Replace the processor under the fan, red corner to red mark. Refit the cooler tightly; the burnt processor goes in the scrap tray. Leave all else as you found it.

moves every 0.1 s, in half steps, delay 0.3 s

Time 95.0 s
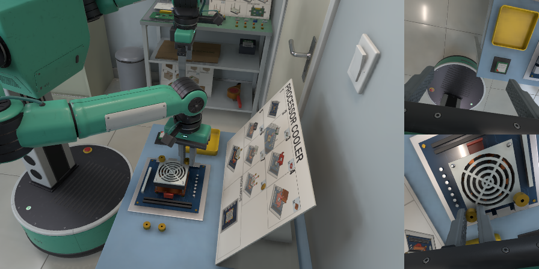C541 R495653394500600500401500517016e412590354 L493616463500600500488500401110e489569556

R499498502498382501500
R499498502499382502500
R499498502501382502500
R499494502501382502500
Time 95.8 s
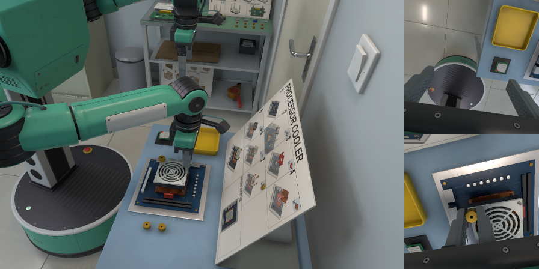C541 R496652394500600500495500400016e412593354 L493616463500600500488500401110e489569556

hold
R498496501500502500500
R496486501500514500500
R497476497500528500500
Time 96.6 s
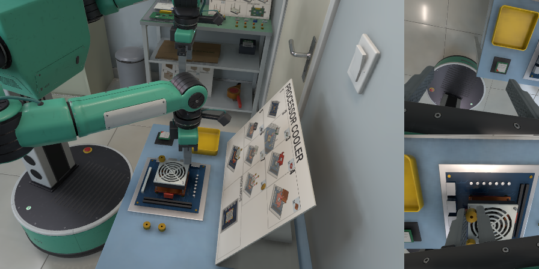C541 R495649393500600500503500400016e412590354 L493616464500600500488500401110e489570556

R486498400499604498500
R487498402500606500500
R488500403500606500500
R487506408499608498500
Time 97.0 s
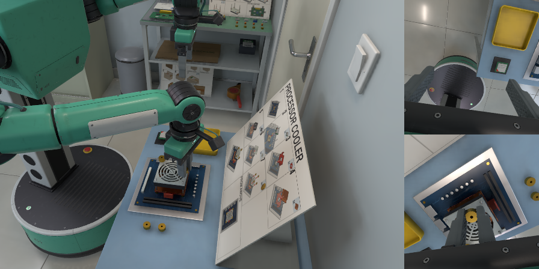C541 R494648378500600500445500416016e407590350 L493616463500600500488500401110e489570556

R490520424499606498500e486506489
R493538442499606498500
R496560466499606498500
R495576485499600498500
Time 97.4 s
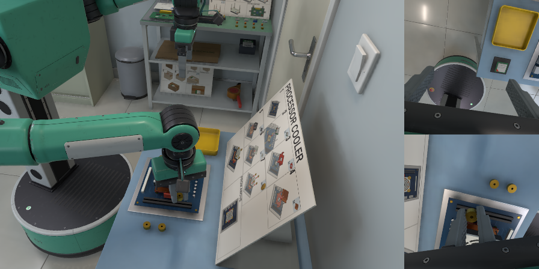C541 R492649358500600500402500478016e400591345 L493616463500600500488500401110e489570556

R499568496500580500500
R498552499500558500500
R499532502499530498500
R497520503
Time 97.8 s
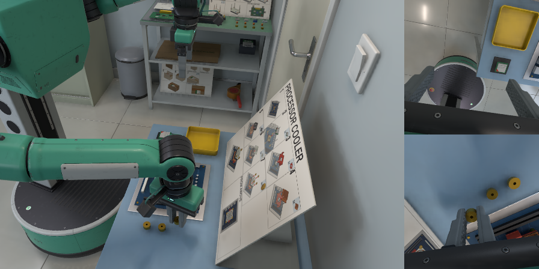C541 R491662351500600500413500549016e399595344 L493616463500600501488500401110e489569556

R499510502
hold
hold
R498498501500500500511
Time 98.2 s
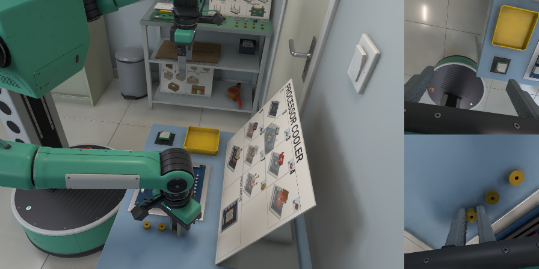C541 R491669351500600500424500565016e399599344 L493616463500600500488500401110e489569556

hold
hold
R499498502
R499496502500502500500
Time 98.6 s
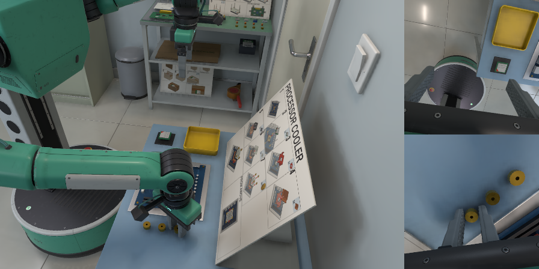C541 R491669351500600500424500565027e399599344 L493616463500600500488500401110e489569556

R499482502500514500500
R499464502500534500500
R499434502500564500500
R497410505500590500500e501456502
R494404516499606498500
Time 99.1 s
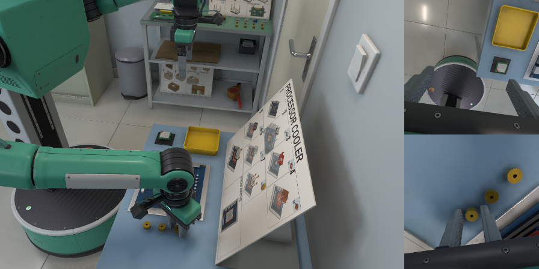C541 R491668351500600500429500570027e399599344 L493616463500600501488500401110e489569556

R489420533500612500500
R482444558500614500500
R477466576500610500500
R473486590500608500500e503484503
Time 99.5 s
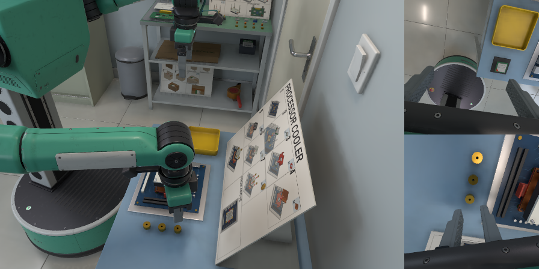C541 R490651353501600500486500599027e398591344 L493616463500600500488500401110e489569556

R471494598500610500500
R469498605502610499500
R467498606501610498500
R469502597502606499500
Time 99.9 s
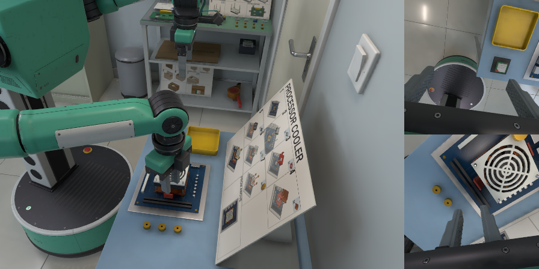C541 R486645369500600500561500579027e397586343 L493616463500600501488500401110e489569556

R474506587502600499500
R482518564500586500500e521494515
R490530536500570500500
R494536514502552499500
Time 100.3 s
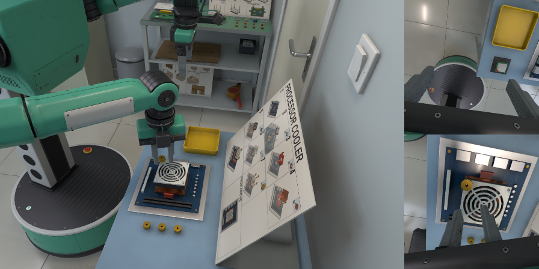C541 R479645390500600500599500514027e398585344 L493616463500600500488500401110e489569556

R497534503502540499500
R498522501500524500500
R498508501500510500500
hold
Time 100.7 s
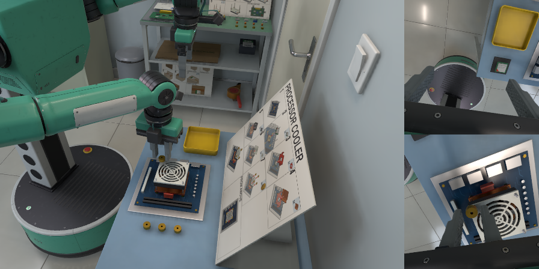C541 R477651397500600500595500468027e401585346 L493616463500600500488500401110e489569556

hold
R501496502500454500482
R501496502501408502500
R499498502499386502500
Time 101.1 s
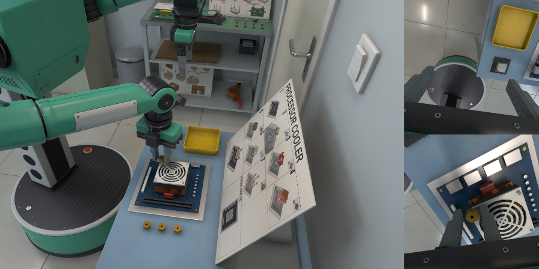C541 R477654396500600500592500461027e401586346 L493616463500600500488500401110e489569556

R499498502500382500500
R499498502500382500500e505502503
R499498502500384500500
R499498502498386501500
